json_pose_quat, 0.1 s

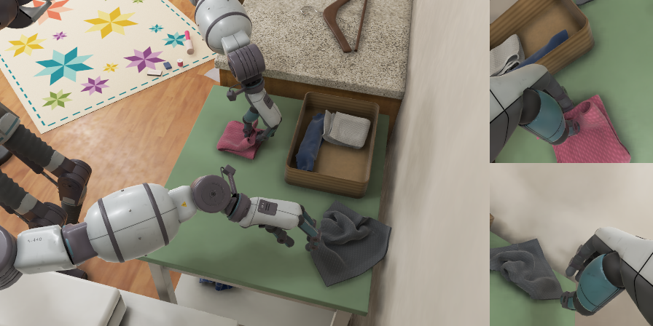R 984 -252 113, 44 0 -90, 90 1 44, 30, tips 21 33 153, 30 83 155, 6 83 155. L 787 122 41, -38 1 -93, -93 3 38, 0, tips 22 -47 153, 29 -69 154, 6 -66 153. Camera 1004 -855 1079, -16 63 -76, 97 23 -1
{"right": {"position": [0.984, -0.252, 0.113], "rotation": [0.159, 0.686, 0.692, 0.160], "gripper": 0.030, "thumb": [0.021, 0.033, 0.153], "index": [0.030, 0.083, 0.155], "middle": [0.006, 0.083, 0.155]}, "left": {"position": [0.787, 0.122, 0.041], "rotation": [0.134, 0.682, -0.706, -0.137], "gripper": 0.000, "thumb": [0.022, -0.047, 0.153], "index": [0.029, -0.069, 0.154], "middle": [0.006, -0.066, 0.153]}}

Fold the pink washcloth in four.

{"right": {"gripper": 0.031, "thumb": [0.021, 0.032, 0.154], "middle": [0.006, 0.084, 0.155]}, "left": {"position": [0.790, 0.122, 0.042], "gripper": 0.010, "thumb": [0.021, -0.043, 0.154], "index": [0.030, -0.073, 0.155], "middle": [0.006, -0.074, 0.154]}}
